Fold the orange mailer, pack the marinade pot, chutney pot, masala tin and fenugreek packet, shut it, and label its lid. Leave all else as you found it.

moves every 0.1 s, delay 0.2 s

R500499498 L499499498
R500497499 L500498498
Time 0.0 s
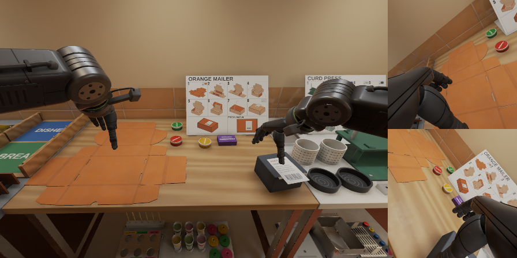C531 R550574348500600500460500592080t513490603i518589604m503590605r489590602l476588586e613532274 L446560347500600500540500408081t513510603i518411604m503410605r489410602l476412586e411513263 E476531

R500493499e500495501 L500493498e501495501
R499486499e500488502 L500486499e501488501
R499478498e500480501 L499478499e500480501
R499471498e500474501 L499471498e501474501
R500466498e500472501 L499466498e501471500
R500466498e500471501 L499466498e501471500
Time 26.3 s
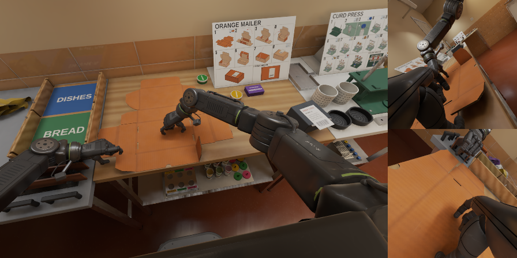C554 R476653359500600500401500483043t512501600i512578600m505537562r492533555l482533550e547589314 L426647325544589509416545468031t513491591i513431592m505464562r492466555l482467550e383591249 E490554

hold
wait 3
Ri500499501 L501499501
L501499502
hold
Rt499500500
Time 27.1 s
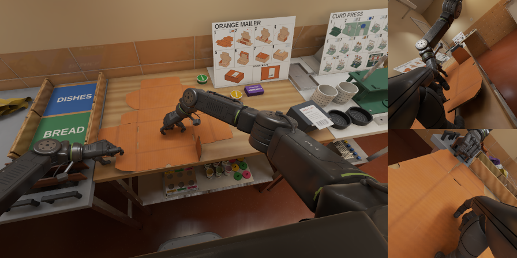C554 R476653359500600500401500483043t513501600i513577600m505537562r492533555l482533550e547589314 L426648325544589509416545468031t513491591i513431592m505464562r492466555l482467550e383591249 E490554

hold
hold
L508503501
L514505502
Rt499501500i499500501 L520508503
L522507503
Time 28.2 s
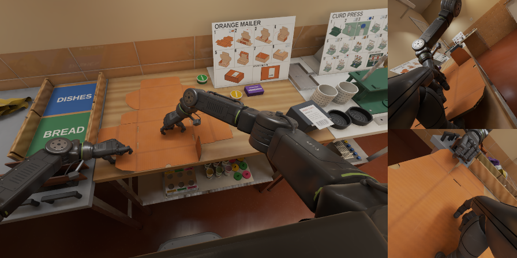C554 R476653359500600500401500483043t513501599i512578601m505537562r492533555l482533550e547589314 L434647327544589509416545469032t512491591i513431592m505464562r492466555l482467550e385593251 E490554

L529477503503508501500
L535482502503508500500
L540488501503508500500
L543499498t501499500
L543511497t501499500
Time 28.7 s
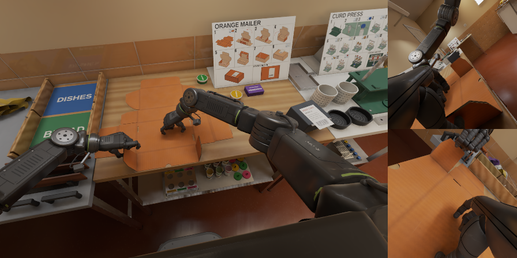C554 R476653359500600500401500483043t513501600i513577601m505537562r492533555l482533550e547589314 L445639328545589508413545479032t512492591i513431592m505464562r492466555l482467550e385591254 E490554

L537523497e515514510
L528532499500501500500
L519532501
Rt499500500 L512528501
Ri499500500
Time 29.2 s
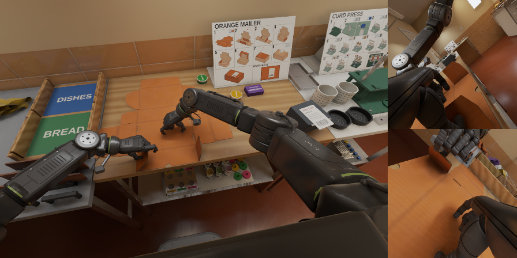C554 R476653359500600500401500483043t513501600i513578601m505537562r492533555l482533550e547589314 L458646327545589508413546482031t513490591i513431592m505464562r492466555l482467550e390596258 E490554

L503510500
Rt499500500
Lt500501500
Rt498501500
Ri501500500
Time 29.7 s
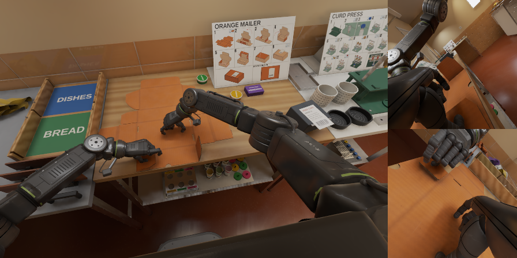C554 R476653359500600500401500483043t512501600i512578601m505537562r492533555l482533550e547589314 L460650327544589508413545482030t513490591i513431592m505464562r492466555l482467550e393598258 E490554

hold
Lt501502500
R502504498t499502498i500497497 L500500500500500500500t500499500i500502500
R506487496500500502500t500508492i500491491 L499492501499500503500t500496500i500505500
R511466492499500504500t501512492i501487492 L496482502499500506500t501493500i501507500
R521448485499500507500t501510495i500493496e554487503 L492475502499500508500t501495500
R532441477498500509500t500502499i500498498 L487474499499500509500i501505500
R541447470498500511500t500502499i500498500 L482480498499501510500t500499500i500505500
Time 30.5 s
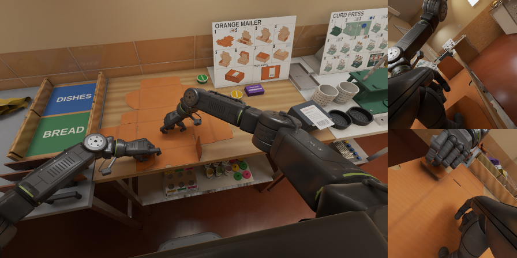C554 R477648357499600500401499483028t513511592i513567592m505537562r492533555l482533550e555587313 L459648327541591507411542481022t513485591i514436592m505464562r492466555l482467550e391595257 E490554

R546456465497500511500i500498500 L477486498499501510500t500499500i500504500
R549471460497499511500t501505498i501495499m500500499r500501499l501500499 L474492498498502510500t500498500
R549485456497499509500t500501499i500498500m500500501r500501500l501500500 L472495498498502509500t500496500
R542501460498499508500t501503500i501495500m500500501r500500501 L471495498499502509500t500498499i500503499
R532513468l500500501 L472495498499502509500t500495498i501506498m500500498r500500498l500500498
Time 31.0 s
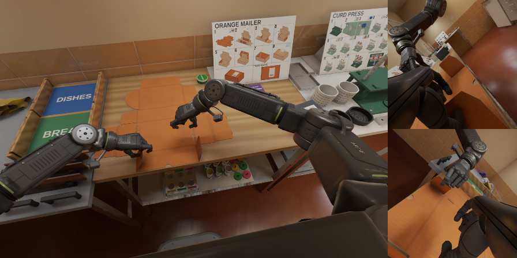C554 R492631346485599498402485484021t513515590i514563591m505537562r492534555l482533549e582585307 L451642327529595505406530482017t514482591i514442592m505464562r492466555l482467550e385588258 E490554

R519525479t500503500i500496500 L479497498t501493498i502508497m500500497l501500498
R510531489t500503500e505510490 Lt500500501i499497501m500500501r500500501l500500501
R504526495t500501500i500499500e498508496 Lm500500502
Rt501503499i501496499m500500498r500500498l500500499 Lt500503501
Rt500501500i500499500m499500500r499500500l500500499 Li500498500
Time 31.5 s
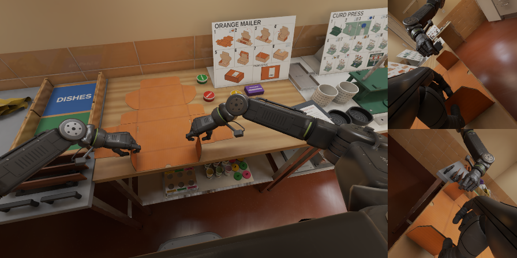C554 R501637337480598497404480483016t514519591i514558591m505537563r492534556l482533550e590587300 L442640326521598504404521484010t514477590i515445591m505464561r492466555l482467549e383585257 E490554

R501502498t500503499i500498499m500500499r500500499
Rt500500501i499502501m500500501r500500501l500500501
hold
hold
Ri500501500
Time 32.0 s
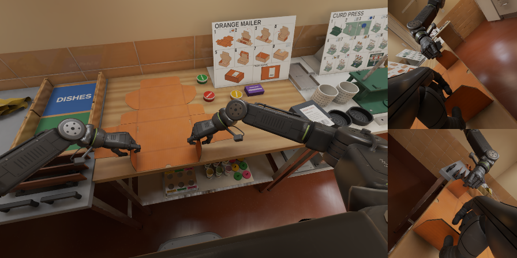C554 R502640336480598497404480483013t514521591i514557592m505537562r492533556l482533550e590588299 L442640326521598504404521484013t514479591i514442591m505464562r492466556l482467550e383585257 E490554

hold
L500499498
hold
L500500498
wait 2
Rt500505500i500495500 Lt500495500i500505500
L501499499
Ri501495500 Li500505500
Ri501495500 Li500505500
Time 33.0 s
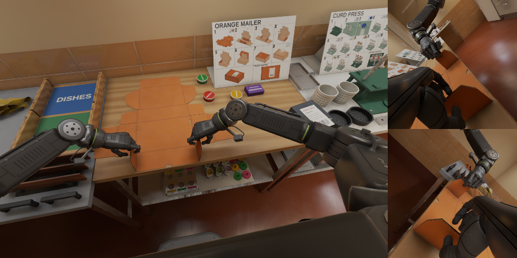C554 R502640336480598497404480483009t514524591i514555592m505537562r492534556l482533550e590588299 L442641326521598504404521484008t514475591i514445592m505464562r492466556l482467550e383585257 E490554

Ri501495500 Li500505500
Rt500502500i500495500 Lt500499500i500505500
Rt500503500i500495500 Lt500498500i500505500
Ri500495500 Lt500497500i500505500
Rt501504499i501495499 Lt500496500i501505500
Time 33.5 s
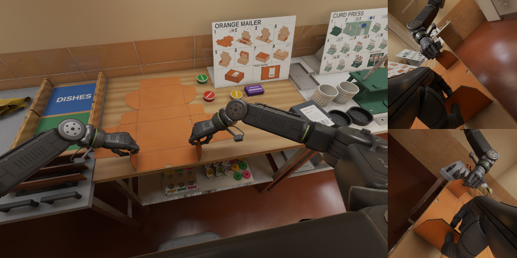C554 R502640336480598497404480483002t514527591i515547592m505537562r492534556l482533550e590588299 L442640326521598504404521484002t514473591i515452592m505464562r492466556l482467550e383585257 E490554

Rt500504499 Lt500496500
Rt500504500 Lt500496500i500503499
Rt500501499 Lt500499499
Rt501503497i501495497m500500498r500500498l500500498 Lt501497497i501505497m500500499r500500499l501500499
Rt501507495i501492495m500500497 Lt501494496i502508495m500500497r500500497l501500498
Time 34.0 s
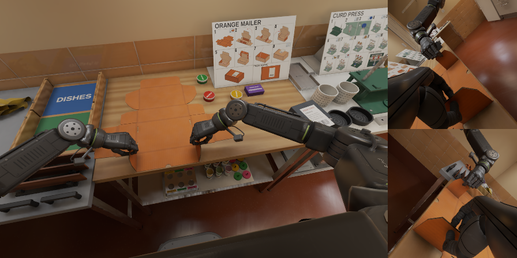C554 R502640336480598497404480483000t514531591i516544592m505537562r492534556l482533550e590588299 L442640326521598504404521484000t514469591i516456592m505464562r492466556l482467550e383585257 E490554

Rr500500497l501500498 Lt501492496i502508495
Rt501508496i501492495m500500497l501501498 Lt501491496i502508495m500500497r500500497l501500498
Rr500500498 Lm500500497l500500498
Rm500500497r500500498l500500498 Lr500500498l500500498
Rr500500498l500500498 Lm500500497r500500498l500500498
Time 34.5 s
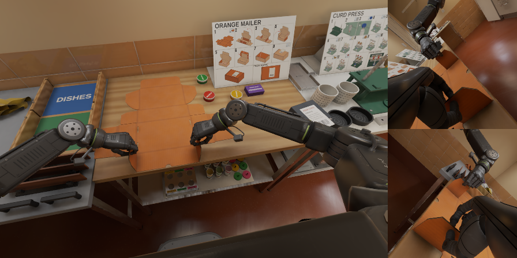C554 R502640336480598497403480484000t514530590i516542591m505537558r492534552l482534547e590588299 L442640326521598504404521484000t515469590i516457592m505464558r492466552l483467547e383585257 E490554

hold
Rm500500498r500500498l500500498 Lm500500497r500500498l500499498
R503499492 L503499491
R508499479 L508499478e492494489
R513499467m500501498r500501498l500501499 L513500465m500499499r500499498l500499499
R516499458 L517499457500499500500
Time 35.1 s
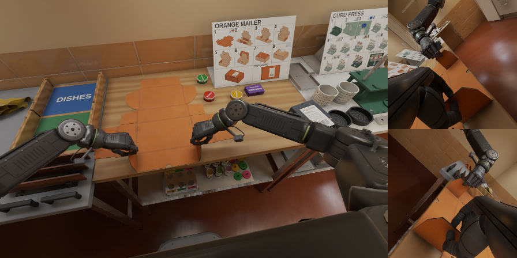C554 R502640334480598497403480483000t514531590i516542591m505537555r492533549l482534544e591588298 L442641324521598504404521484000t515469590i516457592m506464554r492466549l482466544e382585255 E490554

R517499455500499501500 L518499454
R518500455 L518499453
R518500455r499501499l500501499 L518500453m500499500r499499499l500499499
R518500455499499500500 L519500453
R515499462 L516499461
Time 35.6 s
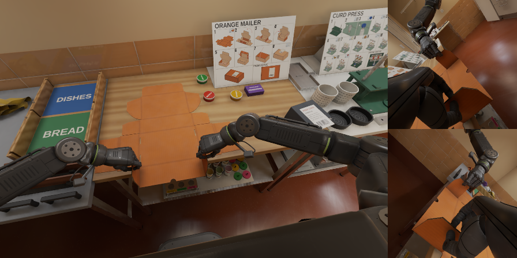C554 R508640319479598497404479483000t514531590i516542591m505538553r492535547l482535543e602585290 L448641308520598504404521483000t515469590i516457592m506463553r492465547l482465543e377581246 E490554

R510499474 L511499473
hold
hold
R500500498
hold
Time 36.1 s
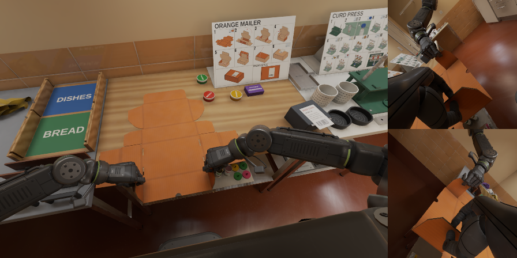C554 R512640310480598496404479483000t514531590i516542591m505538553r491535547l481536543e607583286 L452640298521598504404521483000t515469590i516457592m506462553r491465547l482464543e375580242 E490554

hold
L500499499500499500500
Rt501507497i501494496r500501500
Rt500502499i500498499
Rt500499500i499500500r500499500
Rt499498500i498501500r500499500
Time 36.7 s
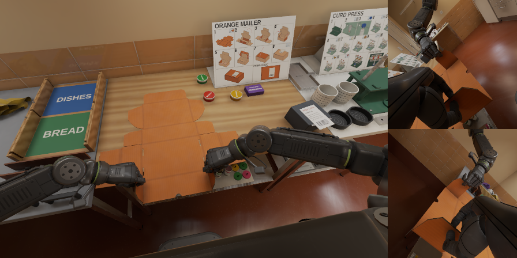C554 R512640309480598496404479483000t515531590i518542591m505538553r491536547l481536543e607583285 L452640298521598504404521482000t515469590i516457592m506462553r491465547l482464543e375580241 E490554

Rt500498500i500502500
Rt500497500i500503500
Rt500495500i499507500m500500501r500500501l500499501
Rt499491500i498512500m500499505r500499503l501498502
Rt500494500m500500505r500501504l501498504
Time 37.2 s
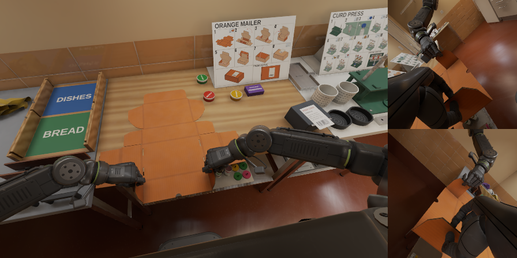C554 R512640309480598496404479482003t514526590i516547592m505538553r491535547l481535543e607583285 L452640298521598504404521482000t515469590i516457592m506462553r491465547l482464543e375580241 E490554

Rt500498500i499506500m500500505r500499505l500499503
R500497499t500499500i499504500m500500504
R497484501t499494500i499508500m500499504r500500502l500500503
R491471505500500499500t497489502i498513500r500500502e497490512
R478472516501500496500t499487506i499516506e484497524
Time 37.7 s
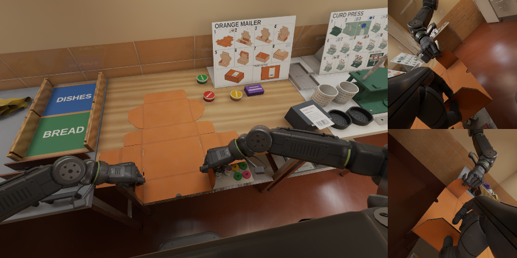C554 R512639309480598496404479482016t514519590i514560592m505537561r492534553l482533547e607582286 L452640298521598504404521482000t515469590i516457592m506462553r491465547l482464543e375580241 E490554

R464482526501500494500t500486509i500513509r500500502
R453494534502499492500i500507507l501500501
R447501537502500491500t500495503i500502503
R446509537502500491500
R447516534503500491500
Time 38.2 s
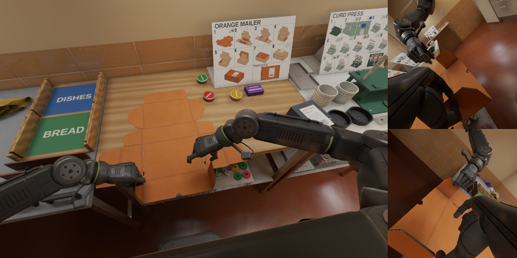C554 R500633319487599497403487481043t513501600i513577601m505536562r492534555l482533550e595585298 L452641298521598504404521482000t515469590i516457592m506462553r491465547l482464543e375580241 E490554

R450526531503500492500
R454533528503500493500
R462538523502500494500
R471538517502500496500
R483537510
